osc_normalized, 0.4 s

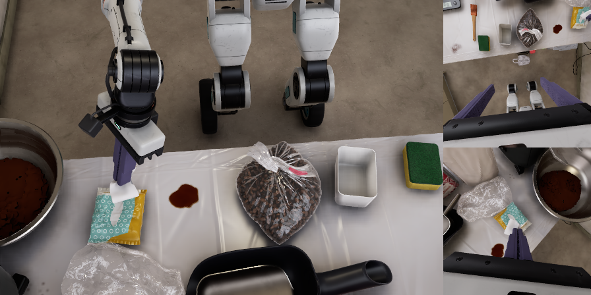R 654 -388 110, 14 -24 -96, -83 -56 2, 2. L 440 18 358, 0 0 -100, 0 -100 0, 128. Camera 1117 -248 958, -51 5 -86, 8 100 0

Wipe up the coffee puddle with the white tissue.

[0.000, 0.000, 0.000, 0.000, 0.000, 0.000, 0.98, 0.000, 0.000, 0.000, 0.000, 0.000, 0.000, -1.00]
